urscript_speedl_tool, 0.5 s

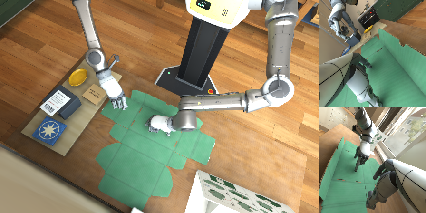R -106 875 459, 8 98 -17, 56 -19 -80, 23, tips 15 24 122, 17 78 123, 7 47 80, -11 44 71. L 72 974 384, -3 100 -3, 94 2 -34, 71, tips 9 10 132, 16 -108 135, 6 -47 80, -11 -44 71. Base. Camera 989, 8 88 46, 100 -9 0

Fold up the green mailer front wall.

speedl(in_tool([0.119, -0.065, -0.003, -0.08, -0.16, 0.66]), a=5) # right
rq_move(180) # right
set_thumb([0.000, -0.004, 0.000]) # right
set_index([0.001, 0.005, 0.000]) # right
set_middle([0.000, 0.000, 0.000]) # right
set_ring([0.000, 0.000, 0.000]) # right
speedl(in_tool([0.001, -0.001, 0.000, 0.00, 0.00, 0.00]), a=5) # left
rq_move(118) # left
set_thumb([0.000, 0.000, 0.000]) # left
set_index([0.000, 0.000, 0.000]) # left
set_middle([0.000, 0.000, 0.000]) # left
set_ring([0.000, 0.000, 0.000]) # left
set_base([0.000, 0.000, 0.000])
